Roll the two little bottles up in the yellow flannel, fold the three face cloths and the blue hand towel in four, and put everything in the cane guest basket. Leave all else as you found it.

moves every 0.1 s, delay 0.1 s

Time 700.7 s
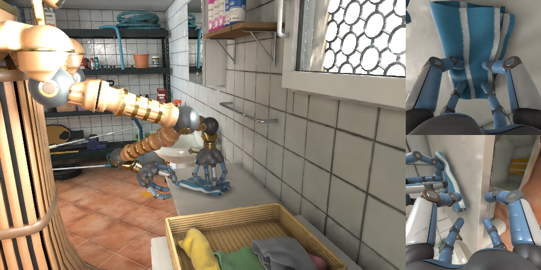C514 R459648573577560521440557557080t500450679i550500679m500550679r451500679e482553512 L508644575500600500470500595064t500542679i542500678m500458679r458500679e430568643

L502501508500486499500m499500501
L501501507500486500500i500499501
L500501506500486500500
L499501506501485500500
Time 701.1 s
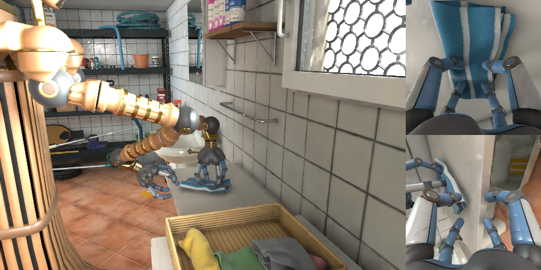C514 R459648573577560521440557557080t500450679i550500679m500550679r451500679e482553512 L509644578500600500450501587064t500542679i542500679m500458679r458500679e428570644

L498501506501485500500
L497501505500486500500
L497501505500486500500
L497501505500485500500i501500500e497503500
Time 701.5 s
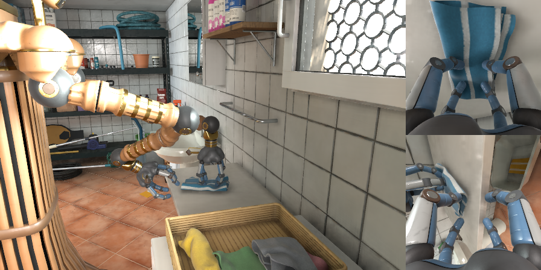C514 R459648573577560521440557557080t500450679i550500679m500550679r451500679e482553512 L509644581500600500433500574064t500542679i541500679m500458679r458500679e426572645

L498501504500485500500m500499499
L498501504500486500500
L498502505500486500500
L497501504501487500500
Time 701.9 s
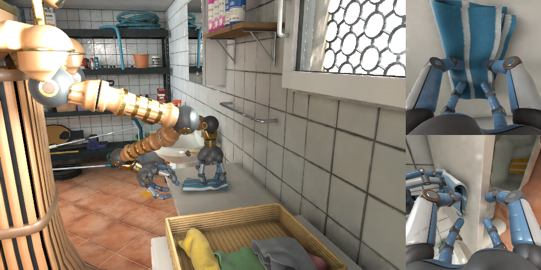C514 R459648573577560521440557557080t500450679i550500679m500550679r451500679e482553512 L508644582500600500420501560064t500542679i541500679m500458678r458500679e425573645

L497501503501489500500i502500501m499499501
L498501502500492500500
L499501501500495500500
L499501500500497500500
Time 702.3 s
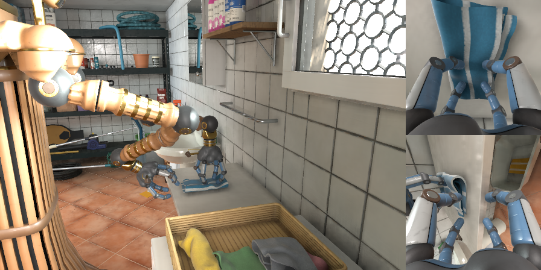C514 R459648573577560521440557557080t500450679i550500679m500550679r451500679e482553512 L508644584500600500411500546064t500542679i542500679m500458679r458500679e423575646

L499501500
hold
Li501499500
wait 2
L497501499
L495501499
